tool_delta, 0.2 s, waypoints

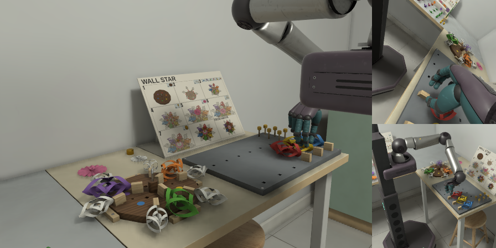R 358 275 862, 0 100 0, -77 0 -64, 25, tips 15 27 124, 24 66 125, 7 67 125, -10 40 66, -21 39 60. Base. Camera 339, -1 24 97, 100 3 0

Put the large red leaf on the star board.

R500499502500500499501t500500500i500499500m500500500l500500500 B500500500
